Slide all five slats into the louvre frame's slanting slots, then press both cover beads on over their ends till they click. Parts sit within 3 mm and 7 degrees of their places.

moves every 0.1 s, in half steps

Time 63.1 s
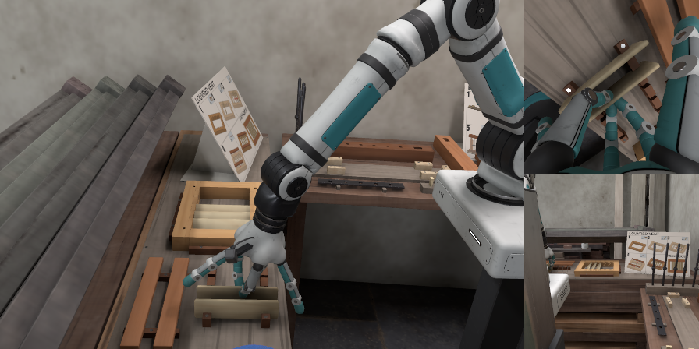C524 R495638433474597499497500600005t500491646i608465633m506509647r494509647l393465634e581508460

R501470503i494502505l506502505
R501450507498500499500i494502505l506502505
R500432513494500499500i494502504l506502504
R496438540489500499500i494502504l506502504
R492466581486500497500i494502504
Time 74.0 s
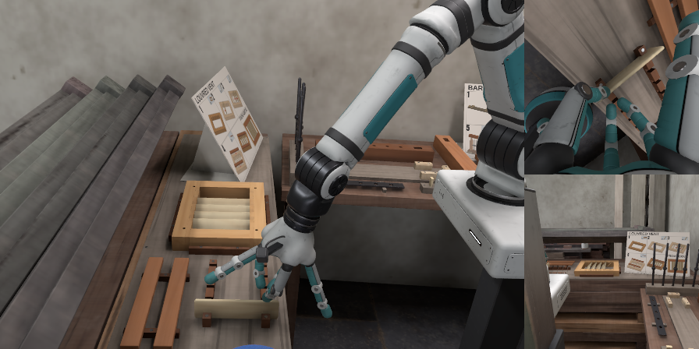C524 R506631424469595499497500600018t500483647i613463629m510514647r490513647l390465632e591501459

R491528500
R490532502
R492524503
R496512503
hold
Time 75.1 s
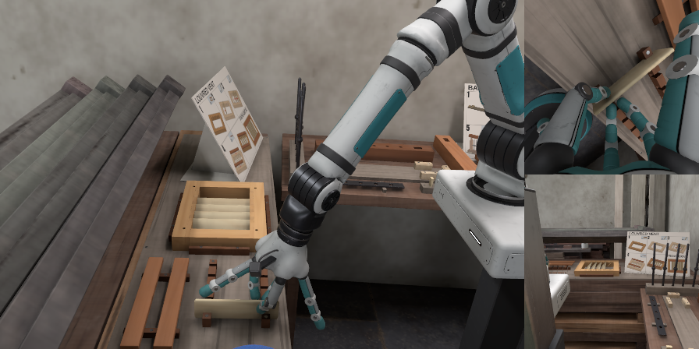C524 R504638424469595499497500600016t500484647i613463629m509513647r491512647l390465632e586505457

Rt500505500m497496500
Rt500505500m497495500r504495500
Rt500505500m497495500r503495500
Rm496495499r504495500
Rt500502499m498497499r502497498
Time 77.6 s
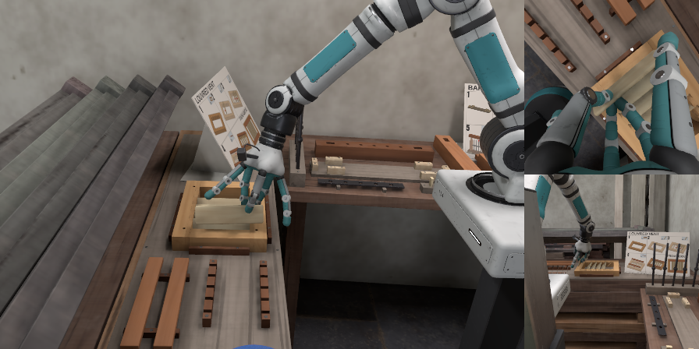C524 R496625490472592471498529596004t500490646i597469642m507508647r494508647l410471645e589501490

R489500608487500500500
R488500610487500498500
R488500610487500498500
R488500610487500498500
R487500607489500499500
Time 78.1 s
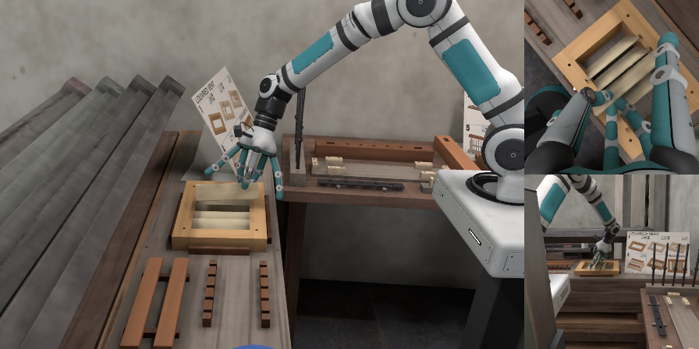C524 R492625522473587459498542591004t500490646i597469642m507508647r494508647l410471645e582509506

R488498606488500501500
R488498606487500500500
R491504596489500499500
R493514573491502500500
R497516547493502501500m493490493r509489492l501500500
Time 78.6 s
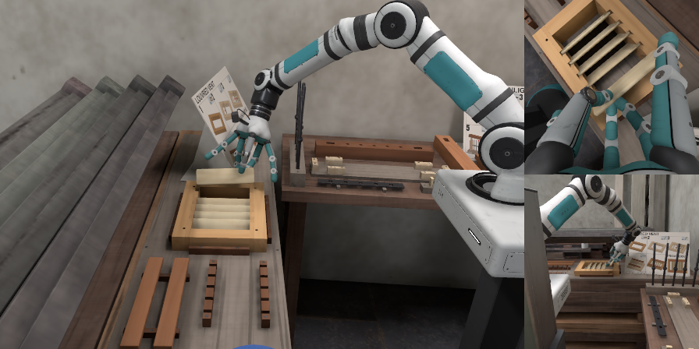C524 R489627546473582450498551586004t500490646i597469642m507508647r494508647l410471645e577523522

R500516527496500500500
R501512512
hold
R502498501500500500500
hold
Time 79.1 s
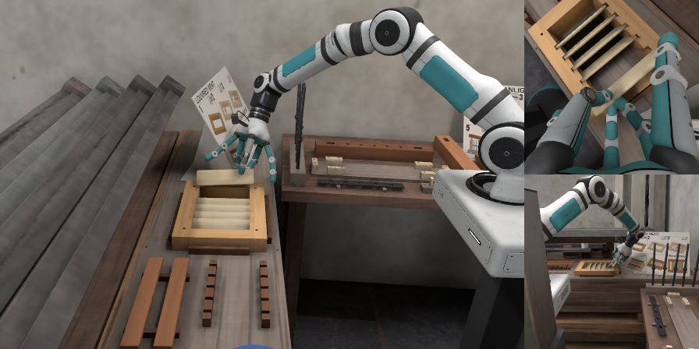C524 R489629548474582449498553585004t500490646i597469642m507508647r494508647l411471645e576527526

hold
hold
hold
R502498496
R501496494
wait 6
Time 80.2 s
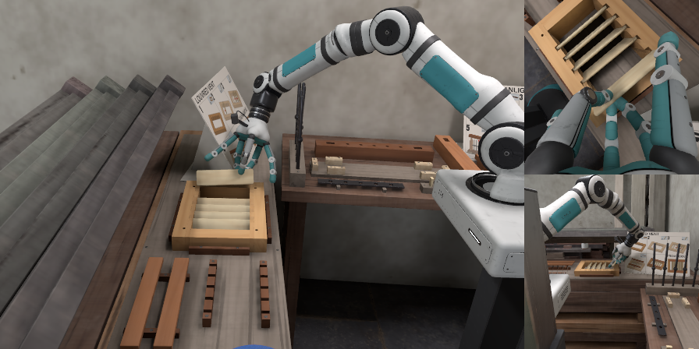C524 R489629548474582449498553585004t500490646i597469642m507508647r494508647l411471645e576527525

R501504494504500502500
R501508489506502501500
R502508487
R502506487503500499500
R501506489m494490494
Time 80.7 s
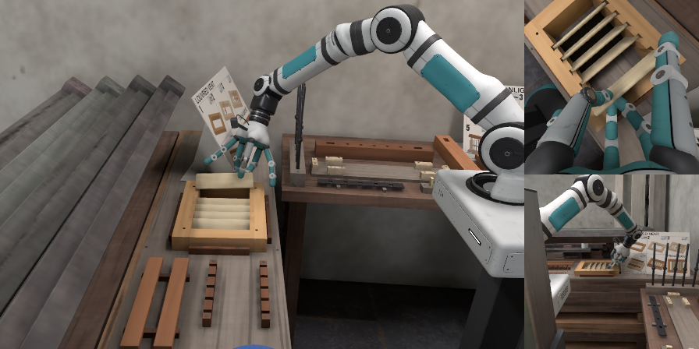C524 R489631546473583452499550587004t500490646i597469642m507508647r494508647l411471645e575526524

R500506491
R504508493501502503500
R506510492500504504500
R505510494499504506500
R504512495500502504500
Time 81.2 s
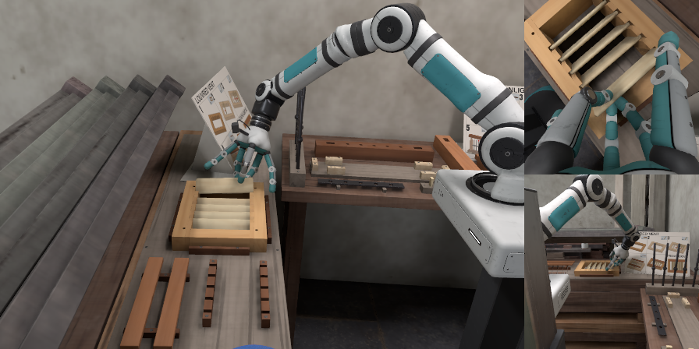C524 R489634544470583452499550587004t500490646i597469642m507508647r495508647l411471645e576525523

R504510497
R502508496
hold
Rr509488491
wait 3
Rt500507497i501499499m497494497r505494496
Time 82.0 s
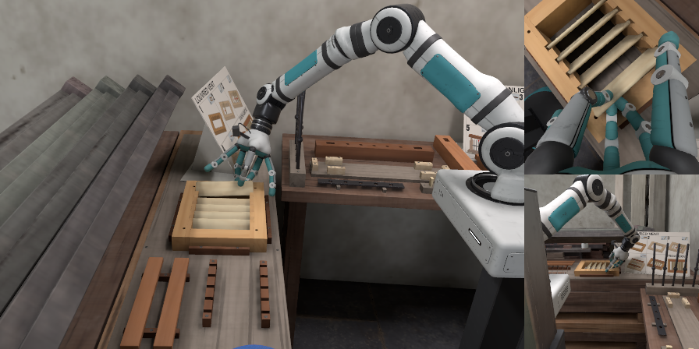C524 R489636543470582452499550587004t500490646i597469642m507509648r494508647l411471645e575526523

Rt500501500i501500500m500499500r501500500
Rt500499500m500501500r500501500
Rm500500499r500500499
Rt500499499m500501499r499501499
Rt500499499m501501499l498499499
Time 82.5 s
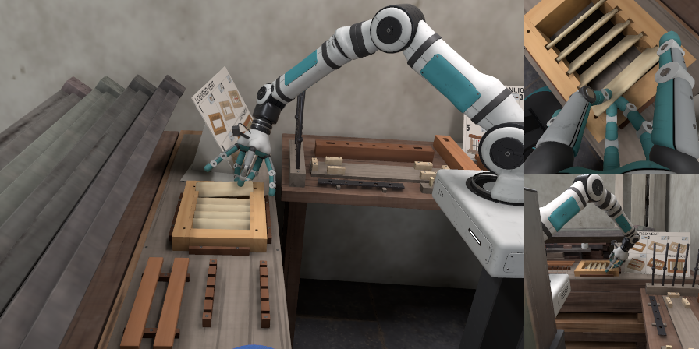C524 R489636543470582452499550587008t500488647i598469642m508510648r494509647l411471645e575526523

Rt500495500i502499499m503504500r496505500l496499498
R503498499t500493500i509497494m503504500r495507500l486496493
Rt500495500i509497493m502503499r495507500l486495492
Rt500499500i509497492r495507501l484495489
Ri507497494m500501499l488496491
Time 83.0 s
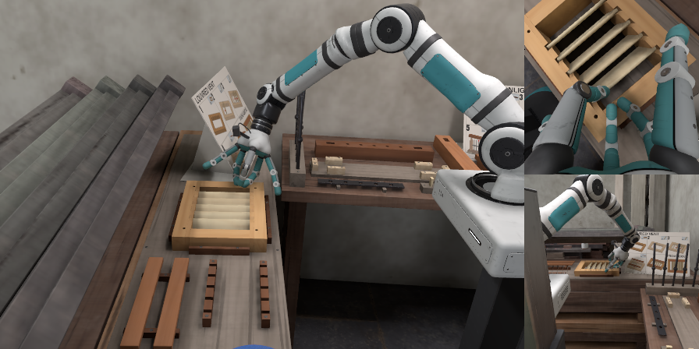C524 R489635543470583452499550587018t500482646i604467637m511513647r491512645l397466637e575525523

Rr496506502l491497493
Rr496506503
Ri504499496l498499498
Ri504499497r496506504
R502490501t500495500m502504500r492511504
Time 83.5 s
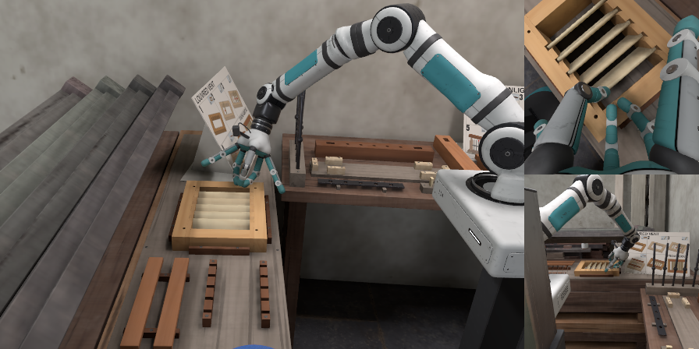C524 R489635543470583452499550587019t500483646i610464631m511514646r490514645l388463630e575525523

R503472508t500492500m504507500r489515503
R503460499505492504500t500489500m506509500r487517502
R501458476511482505500t500491501m506508501r494508500
R500464451514474507500t500494500r500500499
R495474437516470508500r503496499
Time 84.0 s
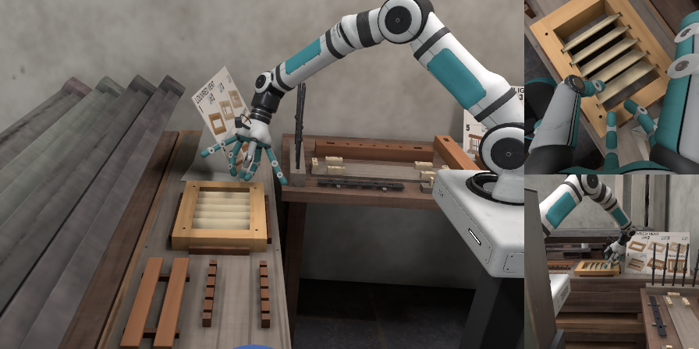C524 R489627539472585455487544589047t500471647i613463629m517524647r479529647l388463630e578520519

R491488427517468506500m501501500
R486498420517468506500
R484502414518468509500
R485502412518466509500
R485502412519466507500
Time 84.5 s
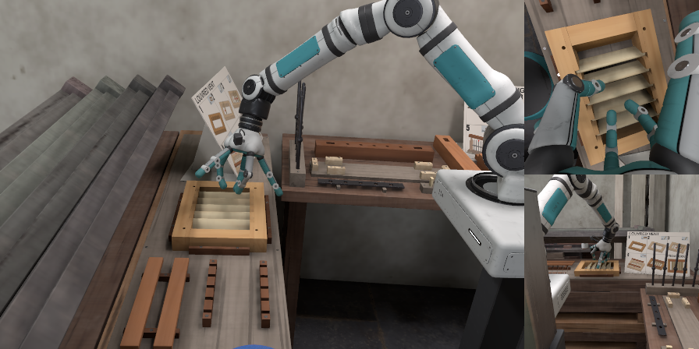C524 R485627516479590463455525586045t500470646i613463629m518524647r482525647l388463630e576514507

R484504414519468507500
R484504414518468509500
R486504415518466509500
R484502414518466509500
R484504414518466509500
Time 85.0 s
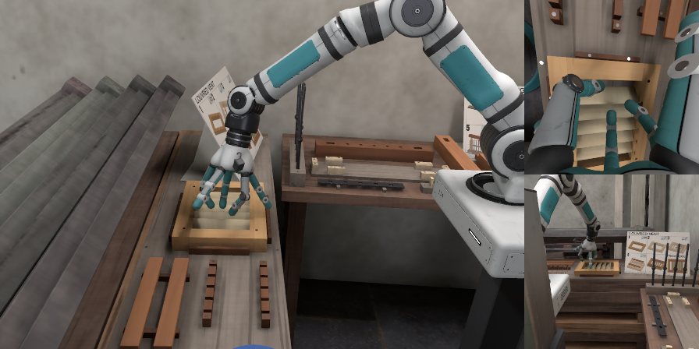C524 R480628493482595473429507570045t500470646i613463629m518525647r482525647l388463630e574512494

R484504414518468509500
R486504415518468509500
R487504413519468507500
R486504415519466507500
R484504414518466509500
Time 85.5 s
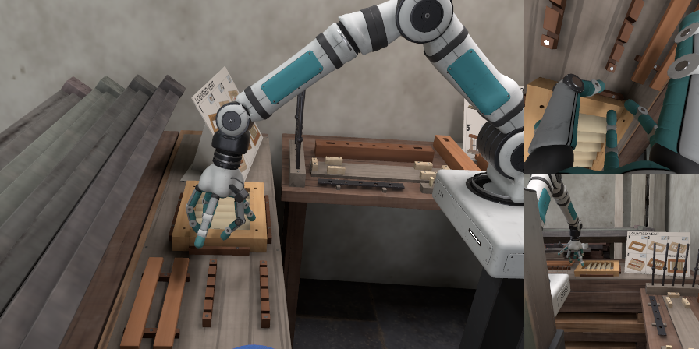C524 R476630470482597485411491545045t500470646i613463629m518525647r482525647l388463630e572513481

R484504414518466509500
R486504415518468509500
R486504415518468509500
R483504416516468508500
R481506415516468508500
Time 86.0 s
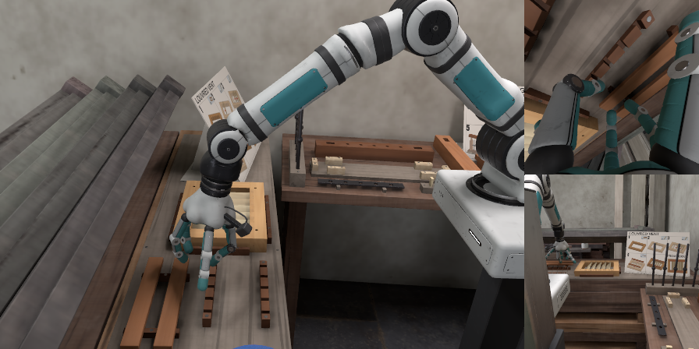C524 R470632447478598495403479513045t500470646i613463629m518524647r482525647l388463630e570516468

R474510421514472507500
R467514430511480505500
R468514447507488504500
R476510464503494504500
R485504481
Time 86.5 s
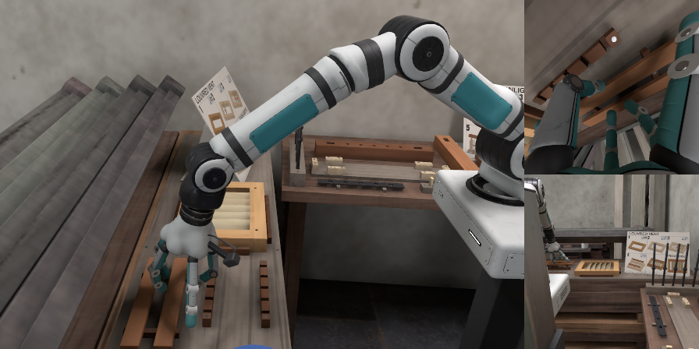C524 R463636432475597500403475498045t500470646i613463629m518525647r482525647l388463630e564525459

hold
hold
hold
hold
R502498501
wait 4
R502498505
hold
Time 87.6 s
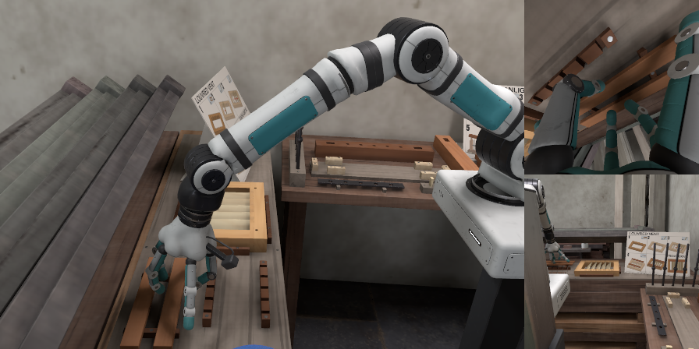C524 R462636432475597499403475498045t500470646i613463629m518524647r482525647l388463630e564526459

hold
hold
R499506502501498494500
R495514502500498487500
R492524503500500487500
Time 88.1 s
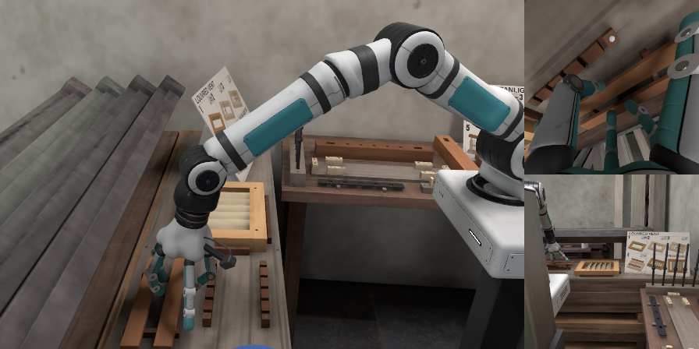C524 R462638432480598499402480497045t500470646i613463629m518525647r482525647l388463630e562529458

R495526502500500491500
R497526501
R497520501
R499512502
R501502503
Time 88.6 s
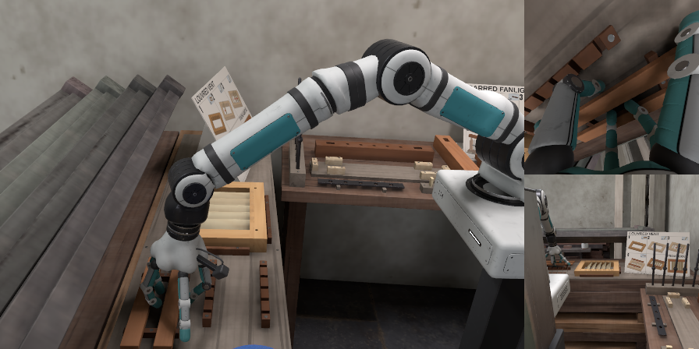C524 R460644432484599499401484497045t500470646i613463629m518525647r482525647l388463630e558536458

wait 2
Rt500501500m499498500r501498500
Rt500504500m497496500r503496500
Rm497496500r503496500
Rt500504500m497496500r503496500
Rt500504500m497495500r503496500
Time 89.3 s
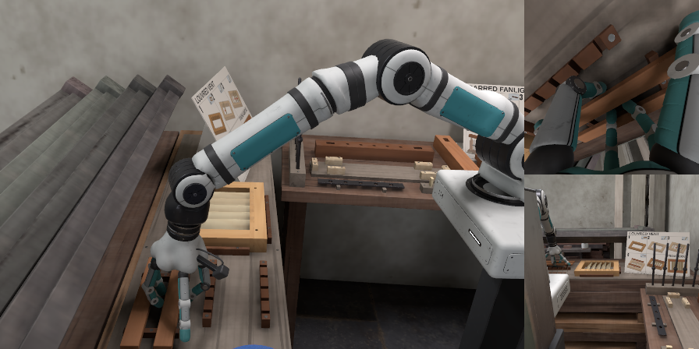C524 R460644432484599499401484497036t500474646i613463629m515521647r484521647l388463630e558536458

Rt500505500m497495500r503496500
Rt500501500m499498499r501499499
Rt500508496i498501502m495493496r504494496l501500501
Rt500516491i494502505m491487491r508488492l504501503
Rt500521487m489483489r511484490l507502506
R501494503i494502505m491484490r509485491l506502505
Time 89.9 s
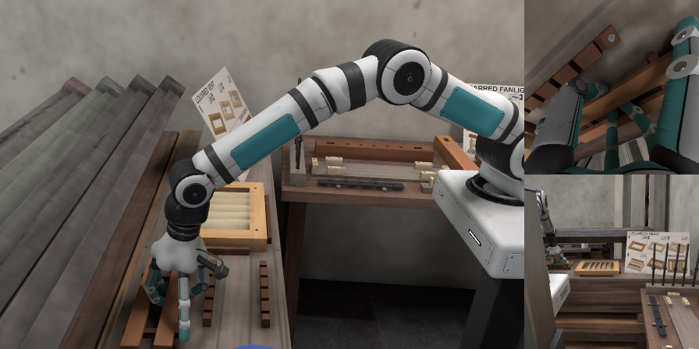C524 R460644432484599499401484497030t500476646i610464632m511519646r488519645l390464632e558536458

R503480504t500521489i494502505m494484492r506485493l506502505
R504460506t500520489i494502505l506502505
R505442518i494502504r505485493l506502504
R506434534i494502504m495484492l505502504
R501452565501500498500i493502504r504485493
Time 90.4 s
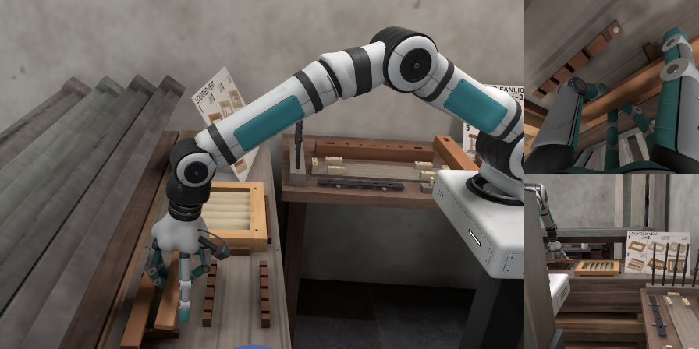C524 R461635434483599499401483497028t500476646i601467639m510518645r489518645l400467639e561529460

R496476594500500496500i493502504m496483492l504502502
R494494608i493502504l500501500
R493494610500500496500i493502504r503485493l499500500
R494496608m496483492r503484493l503501501
R493496610502500496500l502500501
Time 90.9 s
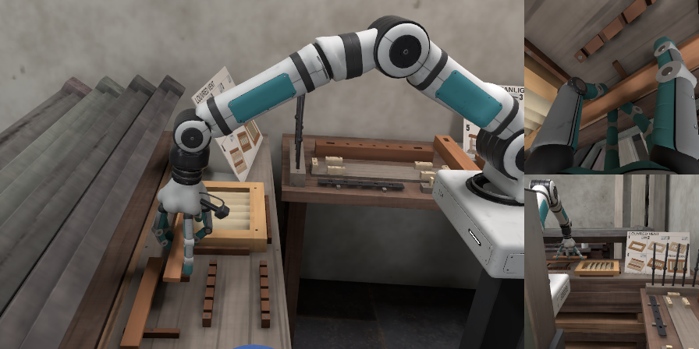C524 R459631462487599499401487497028t500476646i591470645m511518645r489518645l401468641e560527473

R495496611502502496500m497483492r503484493l500499500
R495496611500502496500
R494498608
R494498608501500498500t500521488m498482492r502484493
R494498608502500496500
